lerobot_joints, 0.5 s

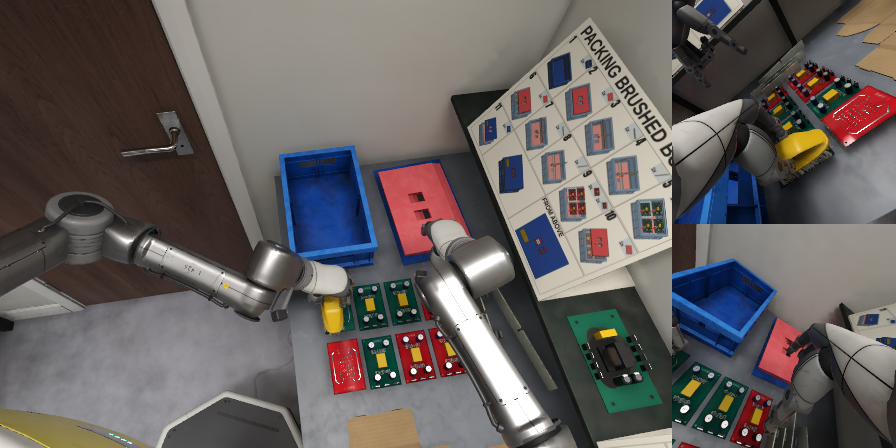R joints 13 68 -26 117 51 -54 24, 575 -402 985, 0 0 -100, 94 33 0, 74, tips 9 -10 133, 16 112 134, 6 47 81, -11 44 71. L joints 56 10 -89 93 31 -48 40, 468 -219 871, 0 -1 -100, -36 93 -1, 11, tips 16 -32 133, 25 -63 135, 7 -56 135, -12 -68 131. Torso joints 854. Base. Camera 187 -297 1766, 47 12 -88, 25 -97 0
{"right_j1.pos": 12.9, "right_j2.pos": 67.6, "right_j3.pos": -26.3, "right_j4.pos": 116.9, "right_j5.pos": 50.7, "right_j6.pos": -54.1, "right_j7.pos": 23.8, "right_grip.pos": 71, "right_thumb_x.pos": 8.7, "right_thumb_y.pos": -10.1, "right_thumb_z.pos": 133.0, "right_index_x.pos": 16.1, "right_index_y.pos": 112.1, "right_index_z.pos": 133.8, "right_middle_x.pos": 6.5, "right_middle_y.pos": 47.5, "right_middle_z.pos": 80.9, "right_ring_x.pos": -11.0, "right_ring_y.pos": 43.7, "right_ring_z.pos": 71.1, "left_j1.pos": 56.0, "left_j2.pos": 10.5, "left_j3.pos": -88.8, "left_j4.pos": 93.4, "left_j5.pos": 30.8, "left_j6.pos": -48.2, "left_j7.pos": 39.7, "left_grip.pos": 11, "left_thumb_x.pos": 15.7, "left_thumb_y.pos": -32.2, "left_thumb_z.pos": 132.9, "left_index_x.pos": 25.5, "left_index_y.pos": -62.6, "left_index_z.pos": 135.0, "left_middle_x.pos": 6.5, "left_middle_y.pos": -56.5, "left_middle_z.pos": 134.5, "left_ring_x.pos": -11.5, "left_ring_y.pos": -68.3, "left_ring_z.pos": 130.5, "t1.pos": 854.3, "forward.pos": 0.0, "left.pos": 0.0, "turn_left.pos": 0.0}

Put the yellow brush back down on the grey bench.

{"right_j1.pos": 12.9, "right_j2.pos": 67.6, "right_j3.pos": -26.3, "right_j4.pos": 116.8, "right_j5.pos": 50.8, "right_j6.pos": -54.1, "right_j7.pos": 23.6, "right_grip.pos": 71, "right_thumb_x.pos": 8.8, "right_thumb_y.pos": -9.9, "right_thumb_z.pos": 133.1, "right_index_x.pos": 16.0, "right_index_y.pos": 112.2, "right_index_z.pos": 133.8, "right_middle_x.pos": 7.0, "right_middle_y.pos": 47.4, "right_middle_z.pos": 80.7, "right_ring_x.pos": -11.0, "right_ring_y.pos": 43.7, "right_ring_z.pos": 71.0, "left_j1.pos": 55.8, "left_j2.pos": 11.0, "left_j3.pos": -89.0, "left_j4.pos": 94.0, "left_j5.pos": 30.7, "left_j6.pos": -48.5, "left_j7.pos": 39.7, "left_grip.pos": 0, "left_thumb_x.pos": 7.7, "left_thumb_y.pos": -50.4, "left_thumb_z.pos": 127.0, "left_index_x.pos": 24.2, "left_index_y.pos": -54.6, "left_index_z.pos": 132.7, "left_middle_x.pos": 6.3, "left_middle_y.pos": -55.0, "left_middle_z.pos": 134.0, "left_ring_x.pos": -11.5, "left_ring_y.pos": -65.1, "left_ring_z.pos": 129.5, "t1.pos": 854.3, "forward.pos": -0.1, "left.pos": 0.0, "turn_left.pos": 0.0}
